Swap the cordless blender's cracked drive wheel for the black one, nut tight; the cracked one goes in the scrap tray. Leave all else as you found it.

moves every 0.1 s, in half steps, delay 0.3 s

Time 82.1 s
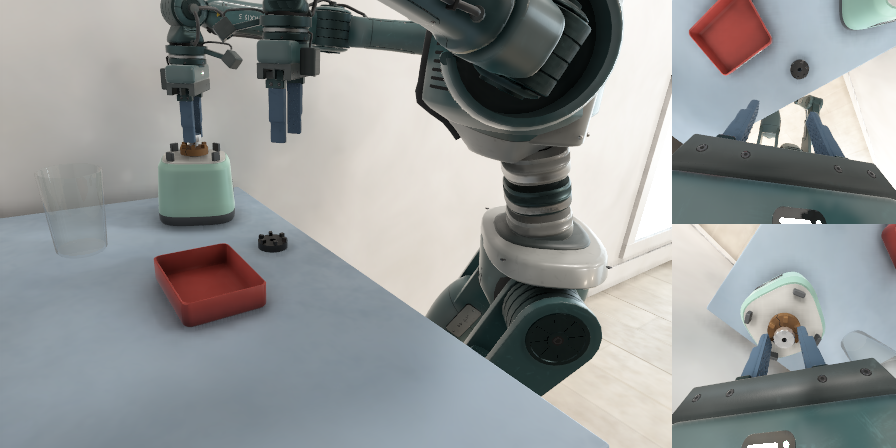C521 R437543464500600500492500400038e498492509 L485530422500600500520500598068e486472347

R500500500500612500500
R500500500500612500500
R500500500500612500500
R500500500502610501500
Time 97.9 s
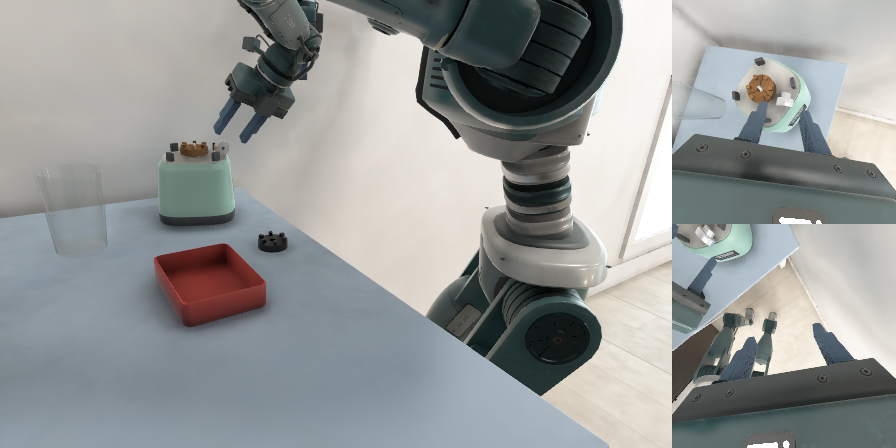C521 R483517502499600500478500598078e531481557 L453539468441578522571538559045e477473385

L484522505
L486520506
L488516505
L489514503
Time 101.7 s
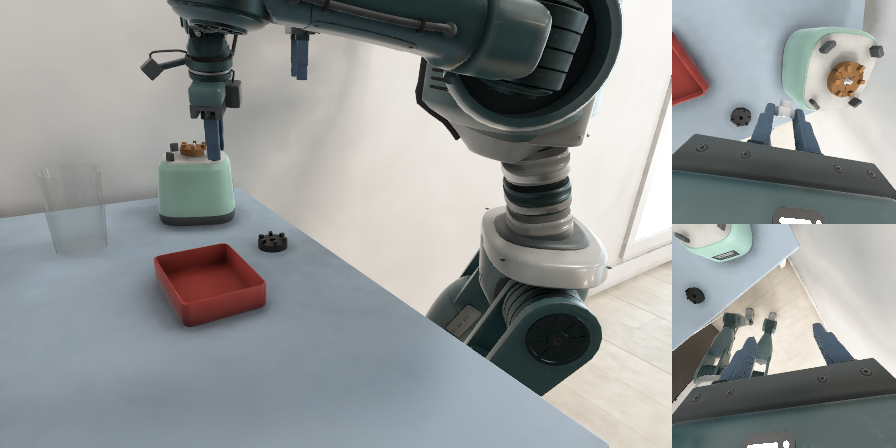C521 R483517502499600500478500598078e531481557 L452544445499597525488475596027e477487359

L501520485509472478500
L500522487510472476500
L499524488510472476500
L499526488509474478500
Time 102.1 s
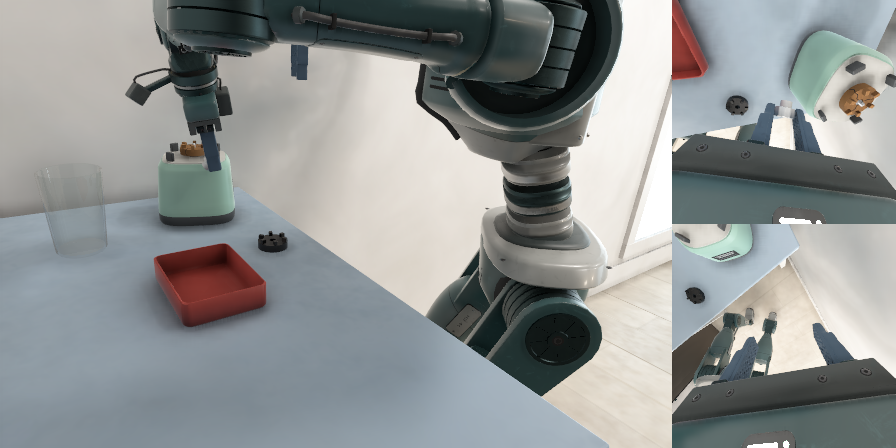C521 R483517502499600500478500598078e531481557 L452547442508594532467472590027e478491356

L501526489509472478500
L500526491511472479500
L499528493511472479500
L501530494509474478500
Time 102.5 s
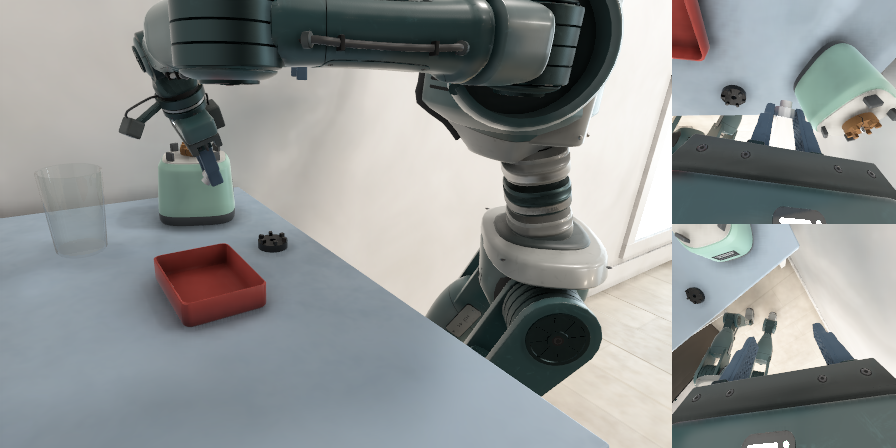C521 R483517502499600500478500598078e531481557 L452552439517590541445474579027e480496351

L501530494509472478500
L499528493509472478500
L498528495509472478500e508518489
L498528495509474478500
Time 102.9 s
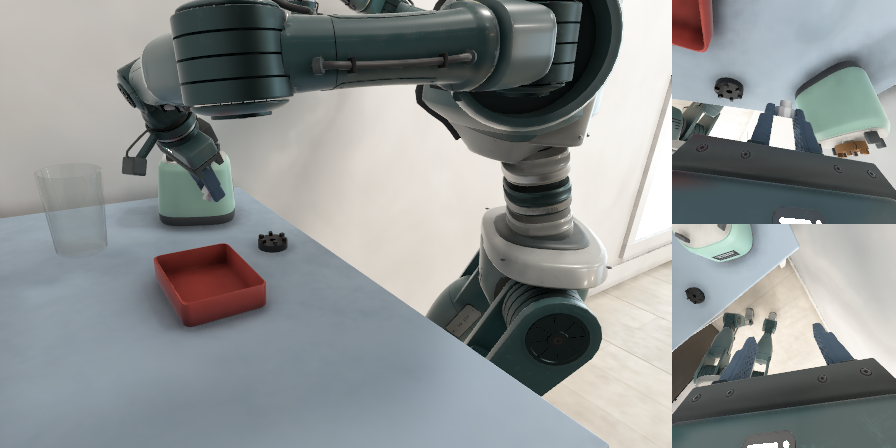C521 R483517502499600500478500598078e531481557 L452558437522583552426479564027e482502347

L499528493511474479500
L499526493510474480500
L498522495507478483500
L497516496505486487500
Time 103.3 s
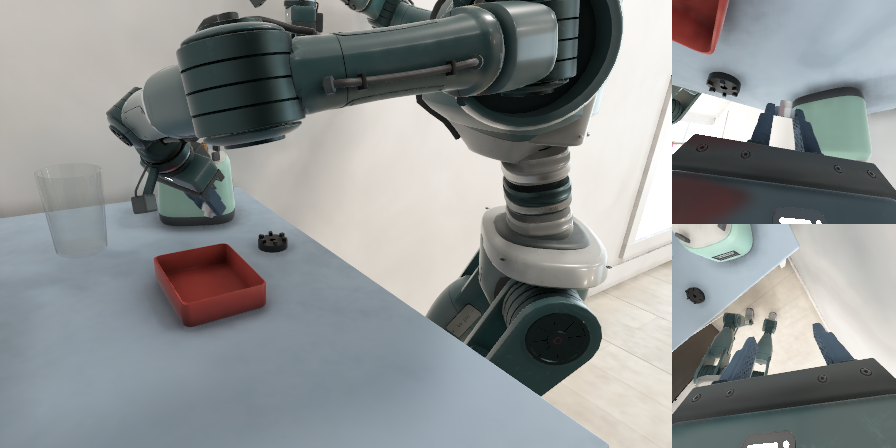C521 R483517502499600500478500598078e531481557 L452564436523575562412490546027e484507344

L498508499504492493500
L500502500
hold
hold
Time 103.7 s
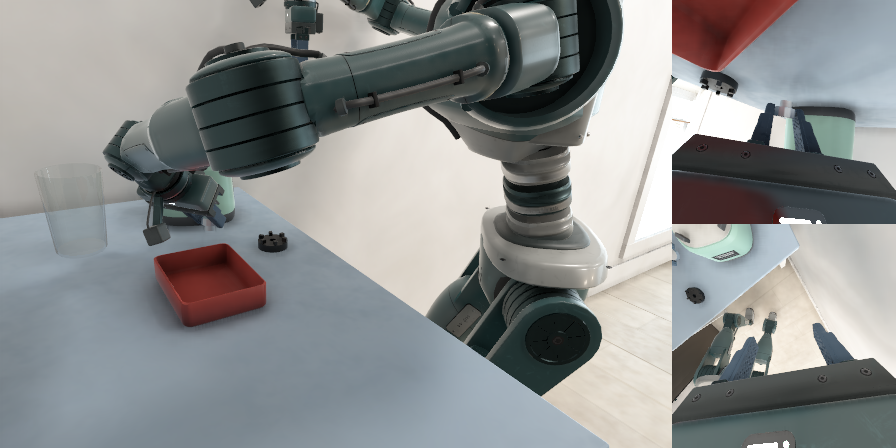C521 R483517502499600500478500598078e531481557 L451569435522568570405499531027e487512342

L500512500
L500524500
L500524500
L500516500
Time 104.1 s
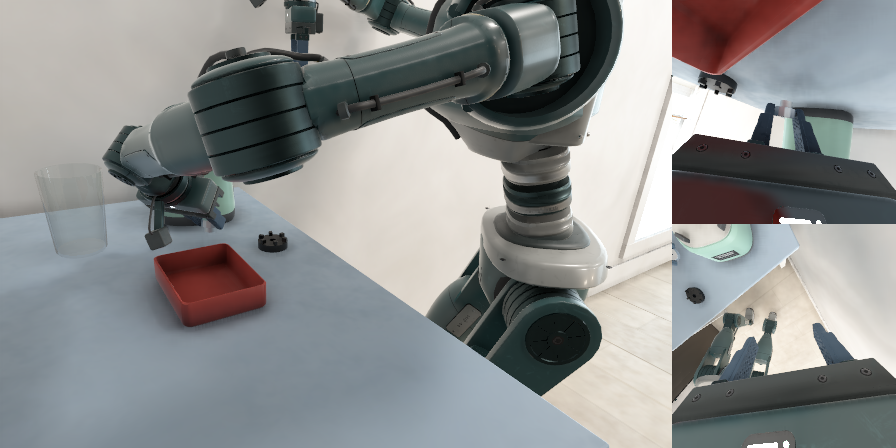C521 R483517502499600500478500598078e531481557 L451570435522567571404500529027e487512341

L500512500
L500510500
hold
L500504500500500500515
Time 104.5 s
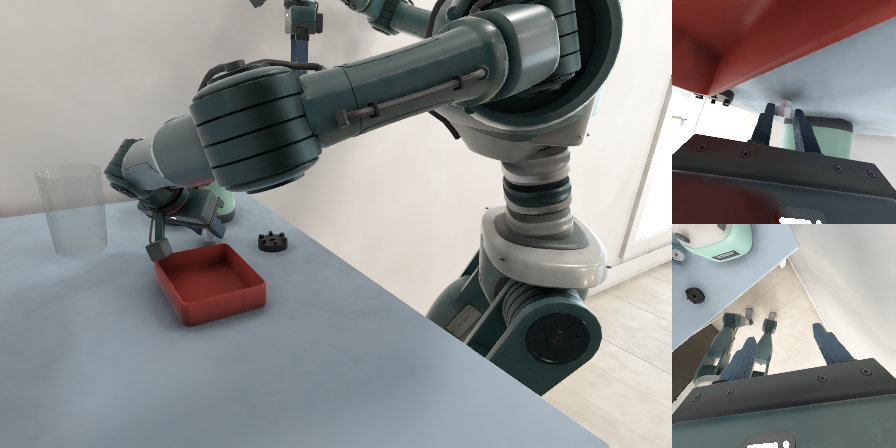C521 R483517502499600500478500598078e531481557 L451574435522567571404500530027e487514342

hold
hold
hold
hold
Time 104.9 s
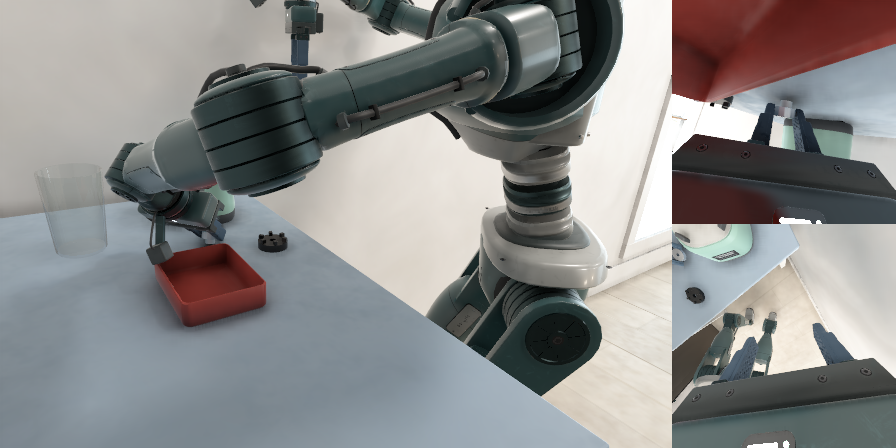C521 R483517502499600500478500598078e531481557 L451575435522567571404500530027e487515342

L501500498
hold
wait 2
L497474492497502501500
L494446486495502502503
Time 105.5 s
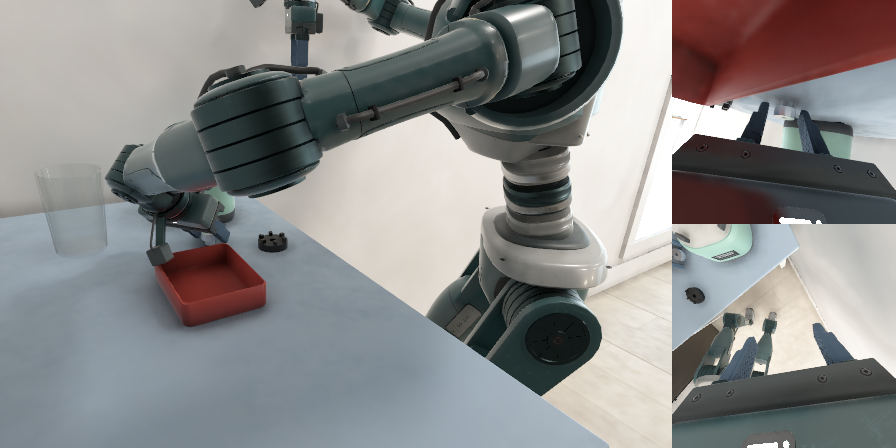C521 R483517502499600500478500598078e531481557 L451575435522567571404500530042e487515342

L491428491490504506500
L493424501482508509504
L493418514476512512500e476434524
L494414524470514514505e470424541
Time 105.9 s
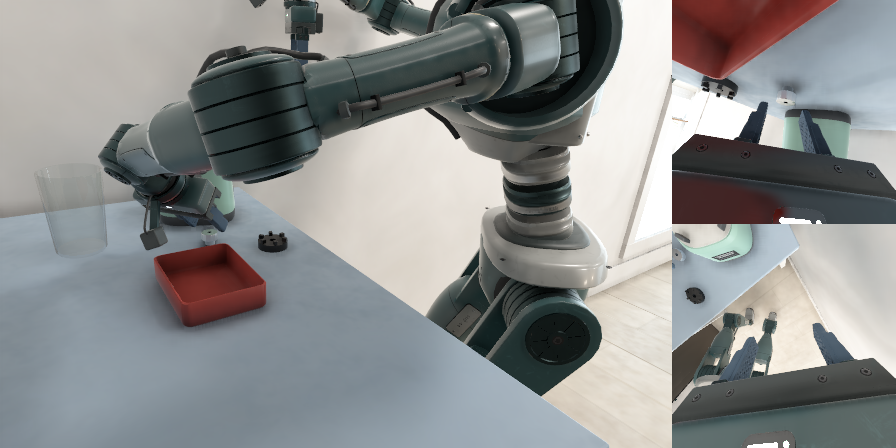C521 R483517502499600500478500598078e531481557 L450566433521570568405499531045e487509340

L491420529469514516500e469428556
L486428536469514516504e473430565
L481444544469514516500e473438583
L479458552467514516504e474452597
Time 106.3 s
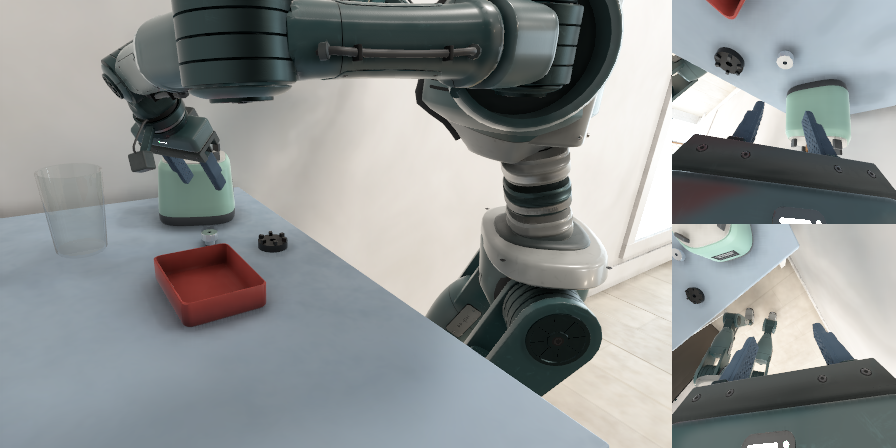C521 R483517502499600500478500598078e531481557 L449550436520583552408497539054e483498345

L475474561467514516500e480460612
L469488567468514517504
L467498573468514517500
L467500573471514517500
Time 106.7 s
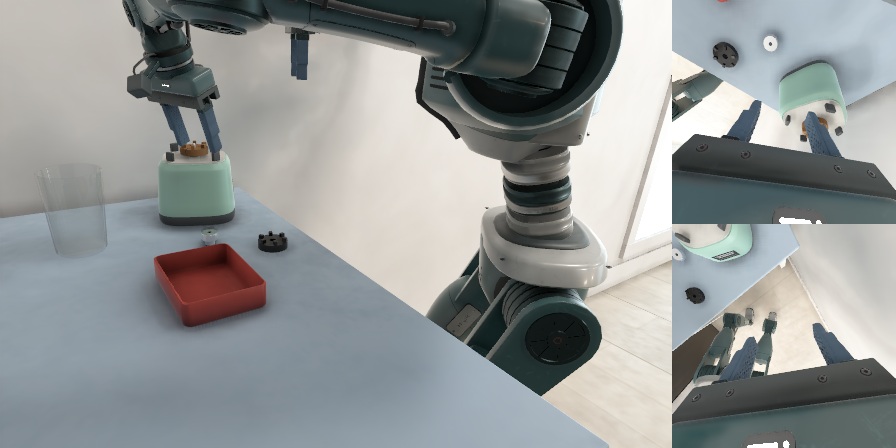C521 R483517502499600500478500598078e531481557 L445539446513595529413497549062e477485362

L472502562477512515500
L480502548481508510500
L489502526490504506500
L496502507498502504503
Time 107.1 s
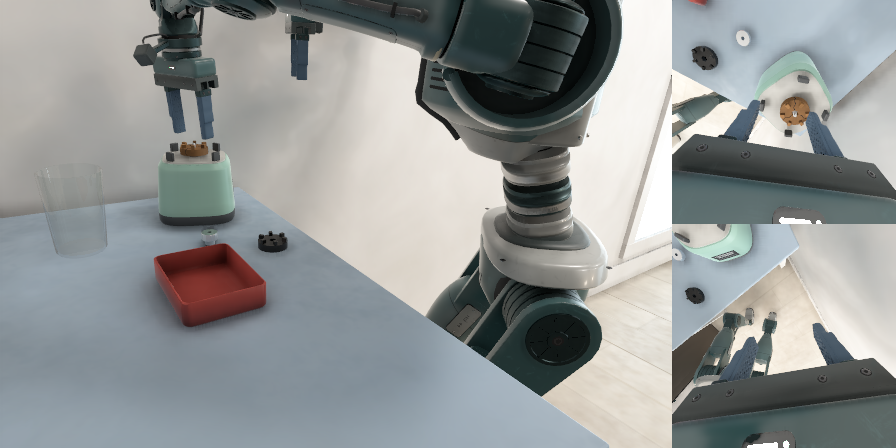C521 R483517502499600500478500598078e531481557 L439538461504600506419499558066e476481391

hold
L498500499500500500500
hold
hold
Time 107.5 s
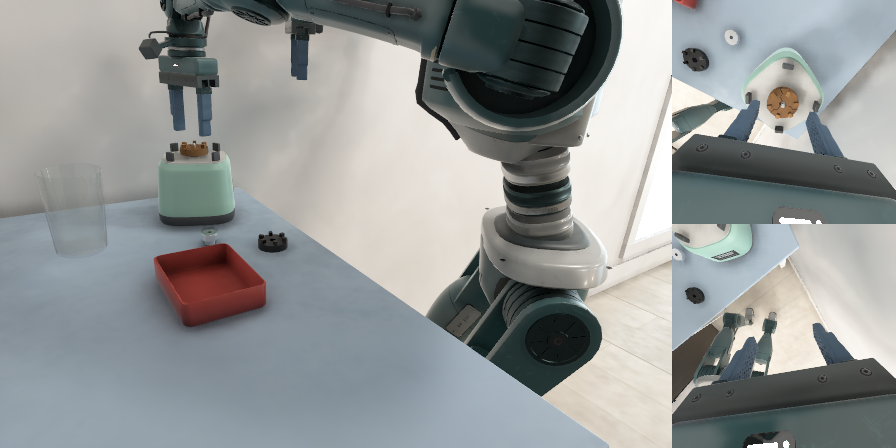C521 R483517502499600500478500598078e531481557 L437539466500600500421500561069e478482404

hold
L504520497503500499500
L505538498503500499495
L504544497
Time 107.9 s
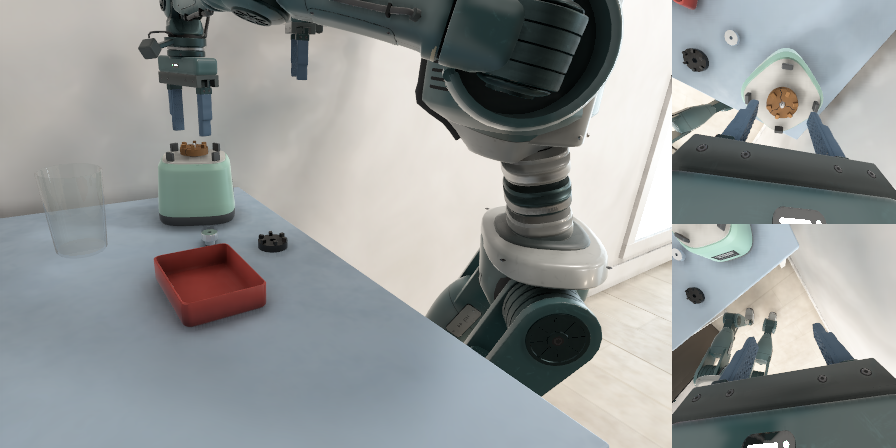C521 R483517502499600500478500598078e531481557 L437539466500600499421500561069e479482404

L503538499
L502524501
L500508500
hold
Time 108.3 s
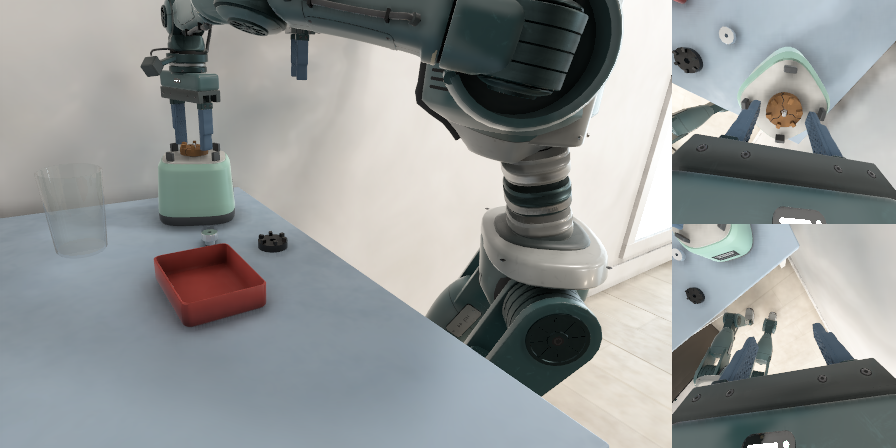C521 R483517502499600500478500598078e531481557 L437546466500600501421500561064e478485402

L500498500500500500460
L500498500500500500460
L500500500500500500460
L500500500500500500460
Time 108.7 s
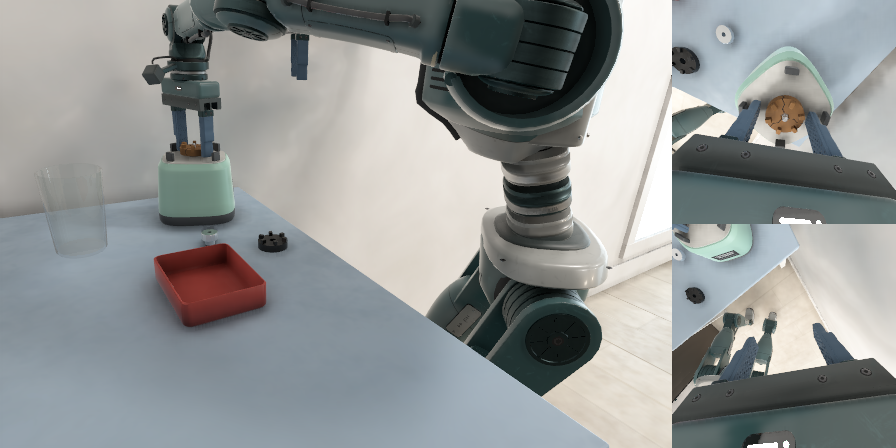C521 R483517502499600500478500598078e531481557 L437548466500600501421500561064e477486402

L501500498500500500490
L501500498500500500490
L501500498500500500490
hold
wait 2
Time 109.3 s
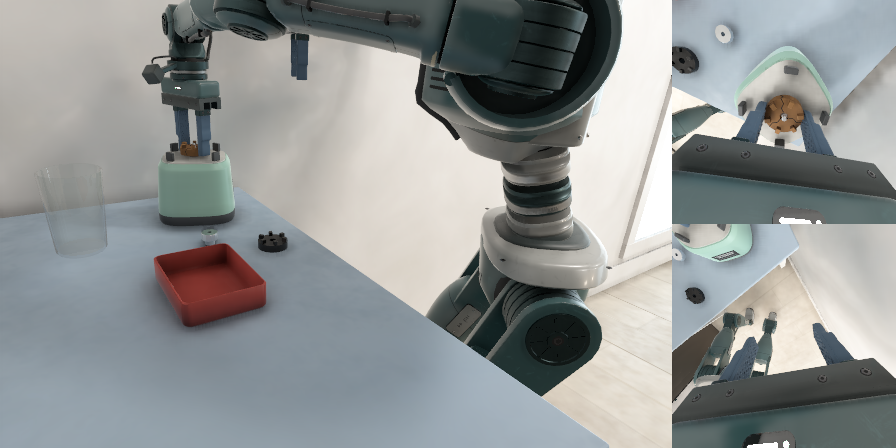C521 R483517502499600500478500598078e531481557 L437548466500600501421500561048e477486402

hold
L501474498
L502448492
L511450465
L522472437
L528496415
L530516407
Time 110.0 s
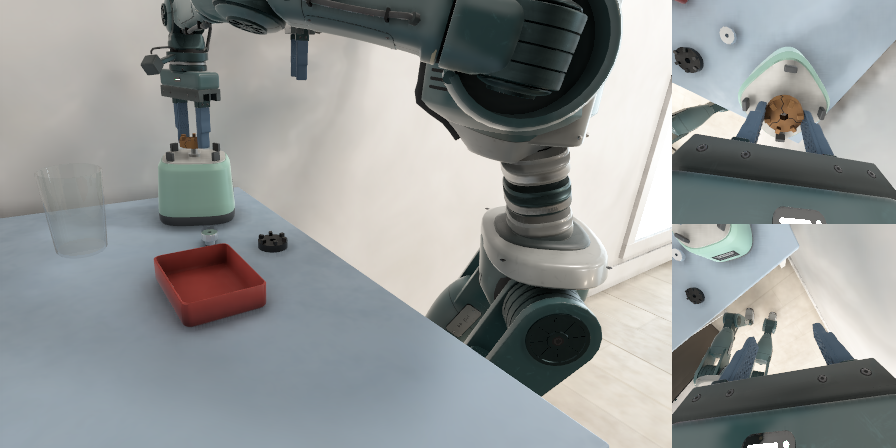C521 R483517502499600500478500598078e531481557 L437543465500600501421500561048e477483401

L532526404e503492395
L532528404e509496401
L534530405e515498406
L532530404e520504409
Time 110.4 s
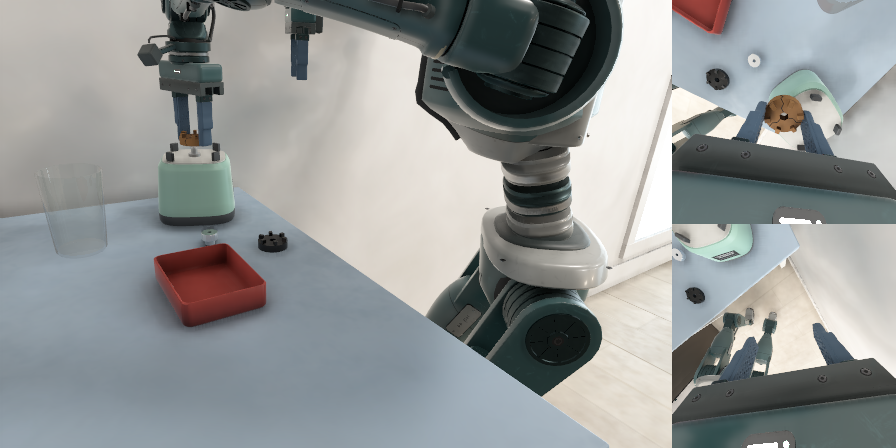C521 R483517502499600500478500598078e531481557 L443541449499600501421499561048e476479381

L531528406
L532530404
L534530405
L533530407499500497500
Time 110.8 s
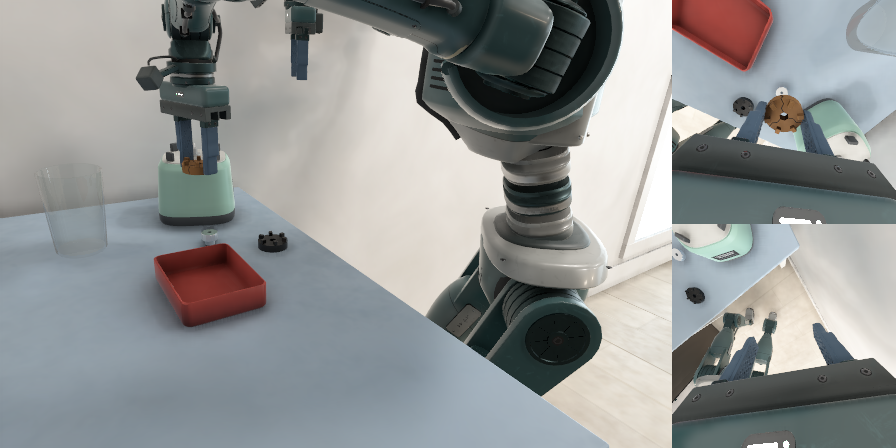C521 R483517502499600500478500598078e531481557 L450547428499600501421499561048e479478360

L530530407
L528534415
L522540437
L512542464
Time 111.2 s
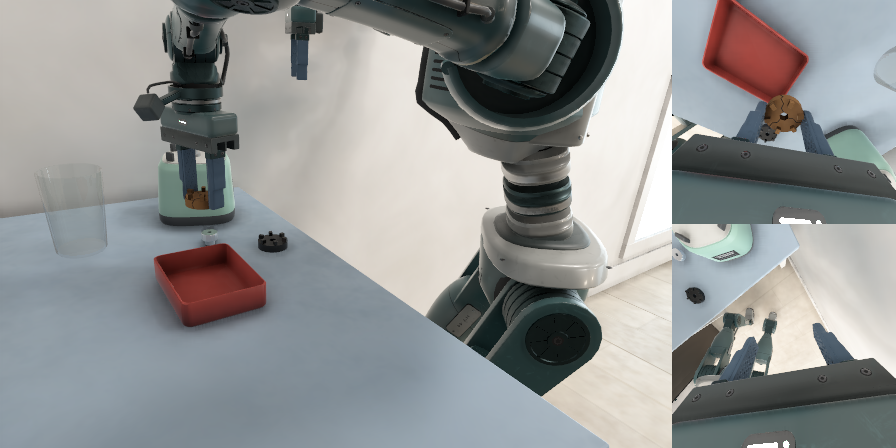C521 R483517502499600500478500598078e531481557 L456553408500600501421499561048e487482340

L505526487e506502492
L502510496
hold
hold
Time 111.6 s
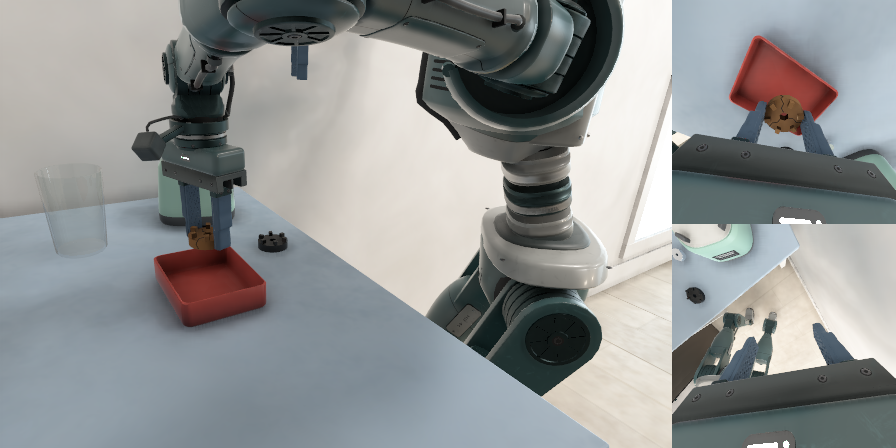C521 R483517502499600500478500598078e531481557 L461562394500600501421500561048e495487329

L500526500
L500550500
L500556500499500502500
L498548499
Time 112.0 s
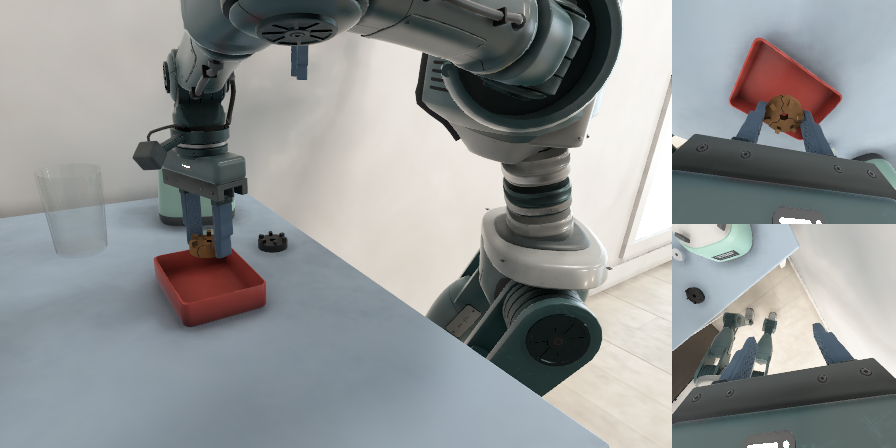C521 R483517502499600500478500598078e531481557 L461563393500600501421500561048e494487330

L500538500
L500528500
L500514500
L500504500500500500514
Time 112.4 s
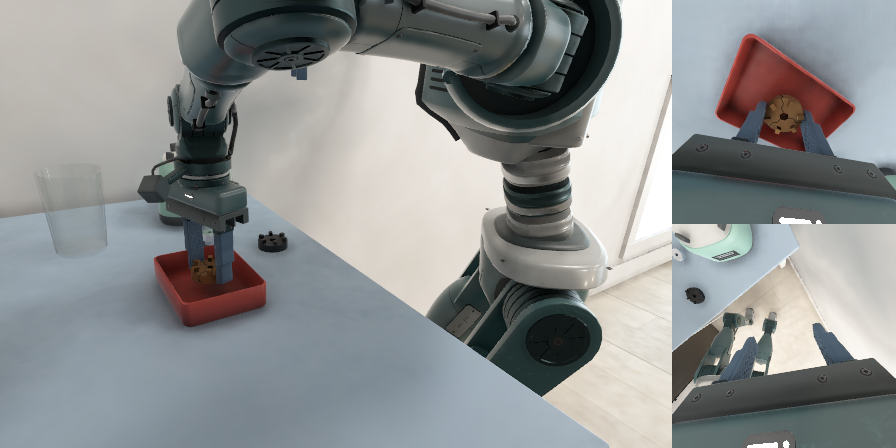C521 R483517502499600500478500598078e531481557 L461575393500600500421500561048e492491331

hold
hold
hold
hold
